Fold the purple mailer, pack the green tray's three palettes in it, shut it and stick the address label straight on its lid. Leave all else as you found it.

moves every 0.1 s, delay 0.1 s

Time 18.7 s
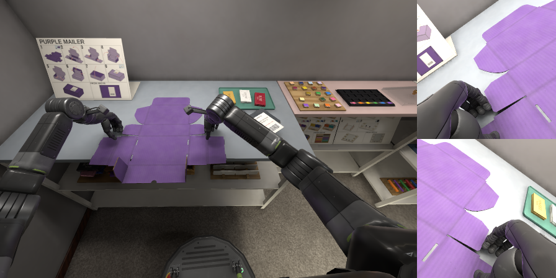C551 R501633370486598486496514599036t515521624i520572625m504573625r488573622l473575609e570600305 L401633369515598486497486401036t515479624i520428625m504428626r488427622l472425609e390594275 E495547

R489483497499500522500e510507492 L513484499499500479500i503498500
R485484497498498518500 L517485499499502483500
R480485497498494510500i504503500 L521486500499506490500
R480489497499493504500 L520491500498507496500
L514497499i501497501
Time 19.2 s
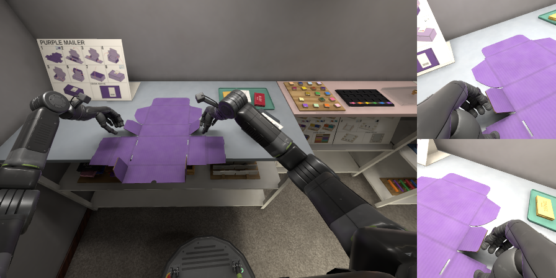C551 R496624371460590485492513599035t515521624i522571625m504573625r488573622l473575609e573601303 L405624370540590486494487401036t515479624i522429625m504428625r488427622l472425609e391592277 E495547

Ri501503501 Li501496501
R498504497i501503501
Li500495501
Ri500503501
Li499495502
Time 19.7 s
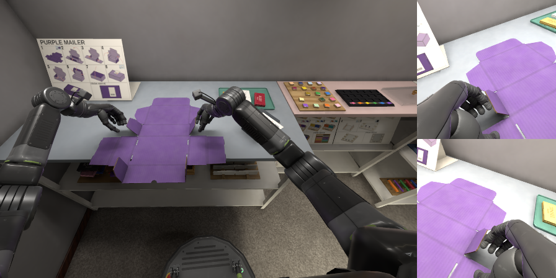C551 R493622371459590484489512599036t515521624i524572625m504573625r488573622l473575609e572600304 L408622370541590484490487401036t515479624i522429625m504428625r488427622l472425609e392592279 E495547

Ri499504501 L504504498
R493502498498496499500i499504501 L510502499499504500500
R485500498498493499500i498504501 L518499499499507500500
R476500498498490499500 L526500500499510501500i500494501
R472503499499490499500i498504502 L530503500498511501500
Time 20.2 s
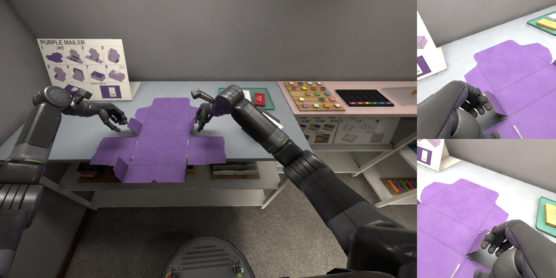C551 R489620371460590482483512598036t515521624i522572625m504573625r488573622l473575609e568599306 L411620370541590483485488402036t515479624i521429625m504428625r488427622l472425609e393592281 E495547

R471508499499489497500 L532508500498511503500
R472513499500489494500i498503501 L531512500499511505500
R473511500502489492500 L529510501502511508500
R475508499504489490500 L527509500503511510500
R478512498504489489500i501500499 L525513499504511511500i499500500
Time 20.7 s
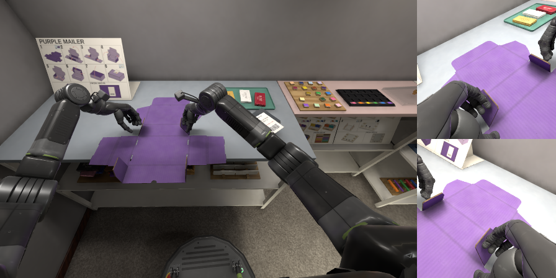C551 R477624370469592476469514594037t515521624i520575627m504573625r488573622l473575609e559595308 L424624370532592477470486406038t515479624i521424626m504428625r488427622l472425609e398593283 E495547

R481516499505490489500i501499499 L522516499505511512500i500501499
R485521500505492489500 L518520500505508512500i500502499
R488522499505495489500i501499500 L514521498505505511500i500502499
R493509490505495491500 L509510490504502509500i500502500
R499492480505494493500 L503492480504502508500t500499500m500501500r500501500l500501500
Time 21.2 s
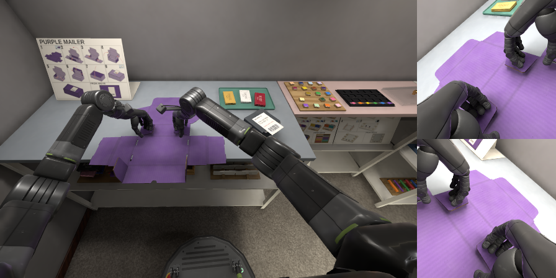C551 R468634370492598481457514589036t515521624i521573625m504572625r488573622l473575609e545591310 L433634370508598481459486410037t515479624i520426625m504428625r488427622l472425609e401597283 E495547

R501481470503488494500 L499476474505506507500t500497500
R499477466502481494500i500499500e510494504 L498466475507513508500t500492499i500503500m500502500r500502500l500502500
R493482468500474495500e504492505 L498464484509521507500t501487498i500506499m500503500r500501500l500501500
R490491475499472497500e497492504 L497467495510527506500t501488497i500507498m500504499r500501500l500501500
R488500482497474498500 L494470504510530503500t500504501i501500500m500500501
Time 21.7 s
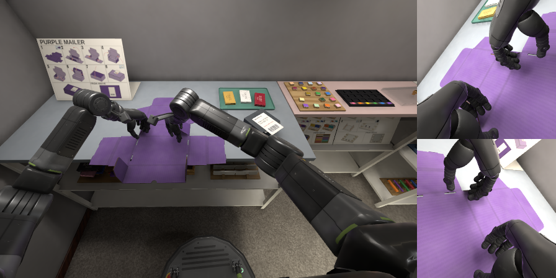C551 R468627358506599485438515577036t515521624i521572626m504572625r488573622l473575609e549590311 L432623361495599492446490416028t515472624i521429625m504430625r488429622l472426609e394595278 E495547

R489505487497477498500 L490470507510531501500m500499501
R492508491498482498500 L489476506509527500500i500497501
R494507494499487499500e493495502 L490481505507521499500m500499500
R498504497e497495502 L495489503504512499500
R500501498500498500500 L499494501t500501500
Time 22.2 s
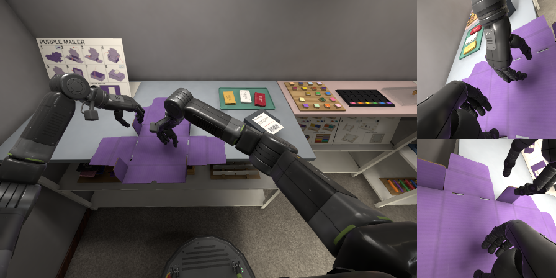C551 R463629352515598485416520550036t515521624i521572626m504572625r488573622l473575609e545588312 L428611365493599511414499448031t515476625i521430625m504430626r488429622l472427609e392589280 E495547

hold
hold
R501499499
R499502500 L500500501500502501500m500501500r500501500l500501500
R494509500500499500500e493496501 L497502506501507501500
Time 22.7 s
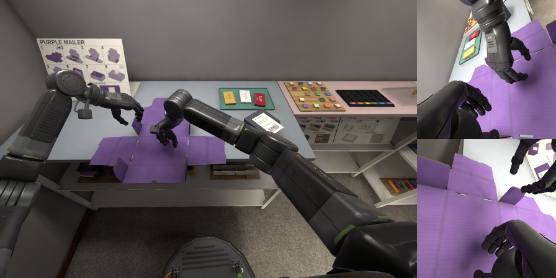C551 R462630352515598486415520549036t515521624i521572626m504572625r488573622l473575609e545588312 L427610365494599512412500453032t515477625i521430625m504430626r488429622l472427609e392588280 E495547

R491515500e491494502 L493504514503515501500t500499500i500501500l500501500
R494515500e493495502 L489508522505523501500
R498514500e497498500 L487511526506526502500i500500501m500501500r500502500l500502500
R501513500e499500500 L488516524506525502500t500494499i500502500m500502499
R503513499e499501500 L492520517505519502500t500499500i500501500m500502500r500501500
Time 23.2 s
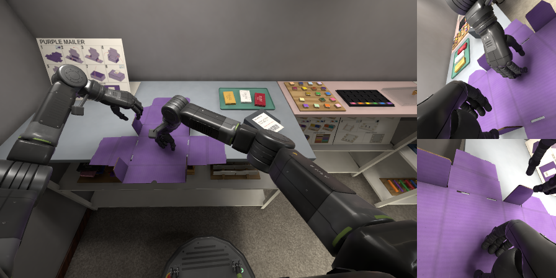C551 R459636353515598486414519548033t515521624i521570625m504570624r488573622l473575609e543585312 L422615376498598521401501486029t515475624i521431626m504431625r488431621l472429609e400582291 E495547

Ri500503501m500503501 L496527509503511501500t500496499i500503499r500503500l500503500
R504512498i500505501 L498528504t501488497i500507498m500504499
Rm500506502 L499525501t500501500i501500500m500501500
Ri500507501 L501516501t500495499i500503500m500502499r500503500l500503500
Ri500508502m500508502 L501507500t499506502i500497502m500500501r500501500l500501500
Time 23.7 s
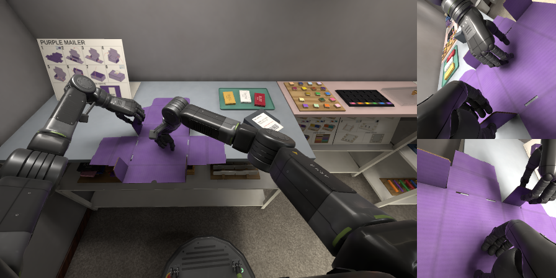C551 R458636353513598487414518548031t515521624i521568624m504568624r488572621l473575609e542585313 L420627379499597524400500495020t515469623i521434625m504434625r488434621l472432609e405583295 E495547

Ri500509502m500509503 Lt500502500i500499500r500502500l500502500
Ri500510502 Lt501490497i500505498m500504499
R505511498i500511502m500510503 Lt500499500i500502499m500501499
Ri500511503m500511504 Lt501491498i500506499m500503499
Ri500512503 Lt501486495i500509498m500504498
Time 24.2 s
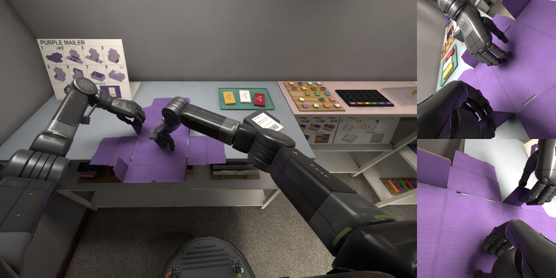C551 R458636353513598487414518548032t515522624i521569624m504569624r488573622l473575609e542585313 L420627379499597524400500495014t516466623i521437624m504436624r488436621l472434609e405583295 E495547

Ri500513503m500512504 L501499500t502482493i499510497m500505498
Lt499507503i500498502m500501501r500502500l501502500
Ri501514502m500512503 Lt499508503i500498501m500498502r500505500l501505500
Ri501515502m500513503 L501499500t500498499i500503499m500500501
Lt500505502i500499501m500500501r499500500l500501500
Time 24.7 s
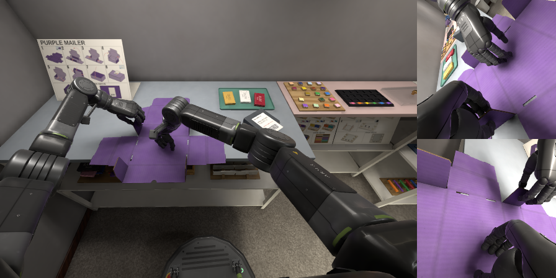C551 R458636353513598487414518548033t515522624i521569625m504570625r488573622l473575609e542585313 L420627379499597524400500495008t515463622i521441624m504439625r488440622l473438609e404583295 E495547

Ri501516502 Lt500501502i500501501m500503500r500503500l500503500
Rm500513503 Lm500504501r500505500l500505500
Ri501516501 Lt500498501i500504500m500505500r500505500
Ri501517501 Lt500496500i500504500m500505500r500505500l500505500
Rm500513503 Lt500495500i500504500m500505500r500505500l500505500
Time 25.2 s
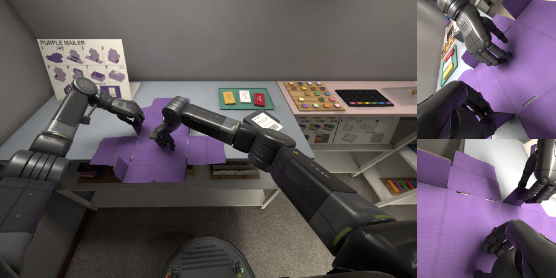C551 R459636353513598487414518548034t515522624i521570625m504572625r488573622l473575609e542585314 L420627379499597524400500495004t515463625i521444625m504444625r487445622l473443609e404583295 E495547

Ri500518501m500513504 Lt500495500i500505500m500505500
Lt499500500i500505500m500504500r500500499
Rm499513504 Lt501489496i500504498m500502498r500502499l500502500
Ri500518501 Lt502476489i499509495m500504496r501503499
Ri501518501 Lt504466482i499513492m501507495r501504499
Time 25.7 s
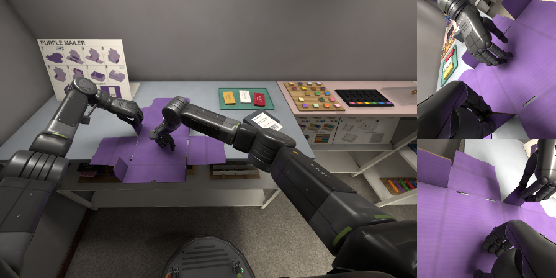C551 R459636353513598487414518548035t515522624i521571625m504572625r488573622l473575609e542585314 L420627379499597524400500495000t515461624i521447625m504447625r487447622l472448609e404583295 E495547

Ri501519501 L501500501t504469484i499514493r501505498
Rm500514504 Lt504470485i499515493m501509496r501506497l500501500
hold
Ri501519501 L501500501
Ri501520501
L501499501
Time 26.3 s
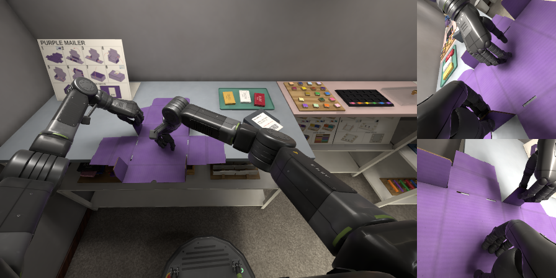C551 R459636353513598487414518548035t515522624i521571625m504572625r488573622l473575609e543585314 L421627379499597524400500496000t515459624i519447624m505447625r488446622l472449609e404583295 E495547

L501498499
Rm499514505 L500496492500500498500
L500494485500499496500
Ri501520501 L499494479500499495500
L500496475500500494500
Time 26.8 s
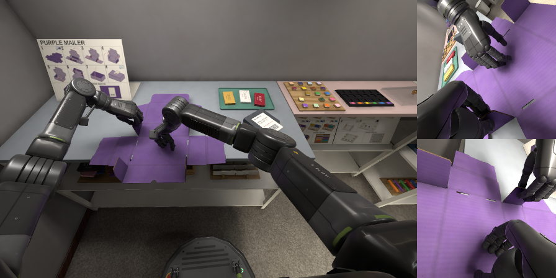C551 R458636353513598487414518548036t515522624i521573626m504571626r488573622l473575609e542585313 L421626375502597525400503495000t514460624i519448624m505447625r488447622l472449609e400587290 E495547

R505514500498501497500 L500498473499500494500
Rm499516503 L501503473499500494500
Ri500516500 L501508474499500494500
L501513476498500494500t508470485e487513476
Ri500514500 L500518479497500495500
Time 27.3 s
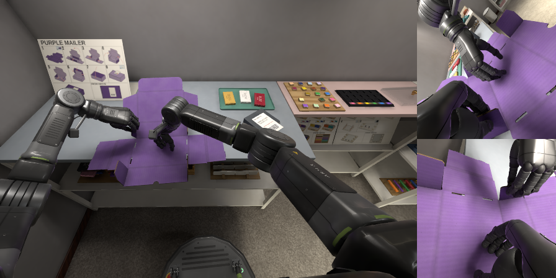C551 R458636353513598487414518547038t515522624i522575626m504573626r488573622l473575609e543585314 L421625366510596527401511495000t511459624i519447625m505447625r488447621l471449609e394593281 E495547

L500519484497500496500t510471485l505503498
Ri500512500m498513503 L499516491
Ri499511500
Ri499510500m498512503 L499511499
Ri499509501 Lt510472486i501517492l501504499
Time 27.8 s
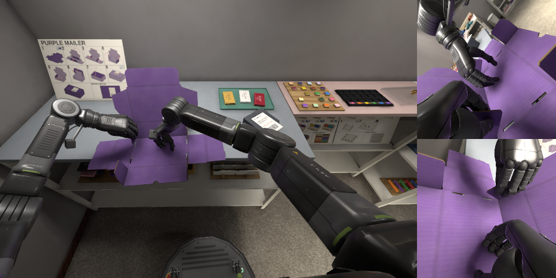C551 R458636353513598487414517547039t515521624i521577626m504574626r488573622l473575609e542585314 L421628360515595527401517496000t512458623i519446625m505447625r488447621l472447609e391596275 E495547

Ri499508501m499511503 Lt510473487m500508496
Ri500507501 L498515498497502500500t510475488i501516493r500504498
Ri500506501 L497520495497505500500t510476489i500515493m500507496
Rm499511503 L497525494498507500500t509477490i499515494m500507497
R505514503i500503500m499506502r500499500l500499500 L496526494498507501500t506478491i497515494
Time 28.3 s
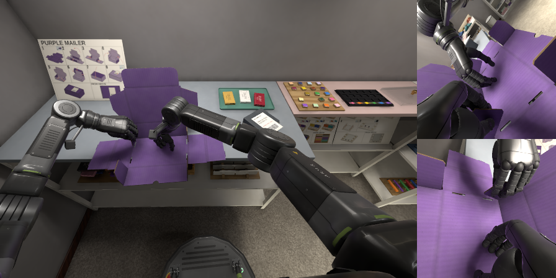C551 R458636353513598487414517548039t515521624i521576626m504574626r488573622l473575609e542585314 L421631359516595526401517500000t517457623i523445625m504447625r488448621l473448609e391596276 E495547

R505507503t501502500i500499500m500501500e499495502 L496525495498507501500t504480491i497516493
R505497502t501507499i500495499m500498499e502487506 L495523496498507501500t501482492i498519492
R506483499500502498500t501512498i499492499m500496499e508484508 L496521496498505501500t499480490i500516493r500501500l499501500
R504469494502503501500t501515496i499490498m500494498r500499500l500499500e514485507 L497518496
R503471482506508506500t501511497i500493498m500495499
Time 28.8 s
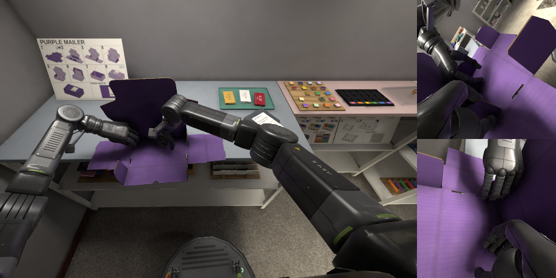C551 R459632352514598487415519549026t516530623i521570625m504571625r488572622l473574609e546580315 L420636356519595524402517511000t520454622i523442626m503446625r487448621l473449609e393596275 E495547

R504486469511513510500t499491502i500502501m500500501 Lt499482491r501502499
R505499457515517514500
R505503453517518517500t499488503i500504502r500499500l500499500
R505505451517518517500t500496501
R504506451517518517500i500499500l500499500
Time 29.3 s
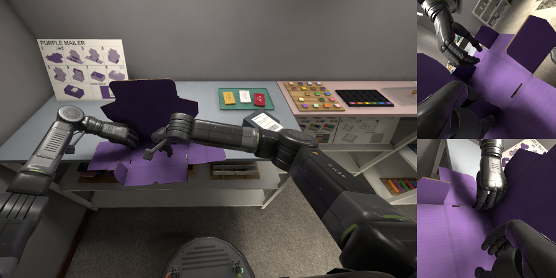C551 R460627336493599508428489569031t515524624i521570626m504570625r488571622l473573609e561593311 L420636356519595524402517511000t519454622i523442626m503446626r488448621l473449609e393597276 E495547

R503508453517519517500
R503512457517519517500t500501500m500499500r500499500l500499500
R503520464517520517500i500499500e494546460
R502527472517519517500e492541459
R500528480515516514500e491532464
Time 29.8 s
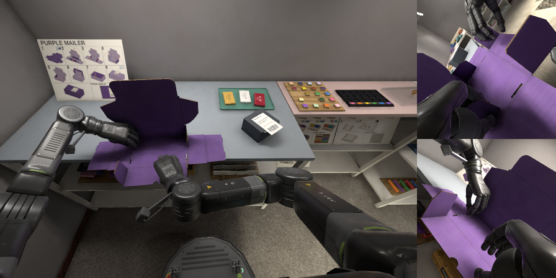C551 R462632317473587541462451578030t515524624i521569626m504569625r488570622l473572609e561615293 L420636356519595525402517511000t519454622i523442626m503446626r488448621l473449609e393597276 E495547

R500523486512512510500
R499513492507507506500
R500506497
hold
hold
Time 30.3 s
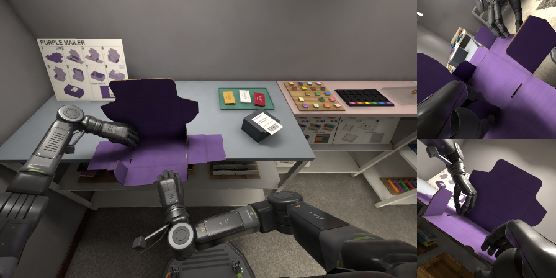C551 R461639312469576557480436574029t515525624i521569626m504569625r488569622l473572609e559621285 L420636356519595525402517511000t519454622i523442626m503446626r488448621l473449609e393596276 E495547

hold
hold
R500501501
R500501502
R500501502
R500500502
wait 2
